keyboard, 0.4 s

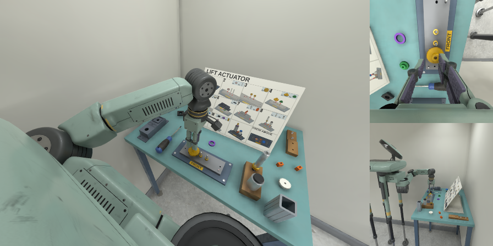R 40 396 318, 0 100 0, -54 0 -84, 33. Base. Camera 486, 0 68 73, 100 0 0

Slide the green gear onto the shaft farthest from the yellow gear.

> d9 f18 w67
